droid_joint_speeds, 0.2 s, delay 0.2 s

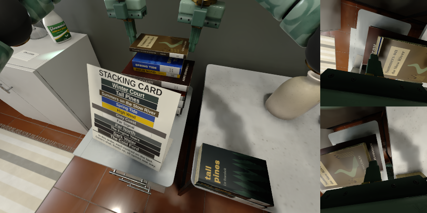R joints 119 1 -80 46 138 -128 101, 653 -29 972, 2 5 -100, -15 -99 -5, 0. L joints 122 18 -91 49 145 -125 68, 680 176 969, 0 -6 -100, -14 -99 6, 0. Torso joints 162. Base. Head 9 52. Camera 226 11 1186, 61 9 -78, 15 -99 0

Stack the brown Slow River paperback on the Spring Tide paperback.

[-0.04, 0.01, 0.01, 0.06, -0.06, 0.05, -0.03, 1.00, -0.03, 0.05, 0.00, 0.06, -0.03, 0.04, 0.02, 1.00, 0.000, 0.000, 0.000, 0.00, 0.00, 0.00]
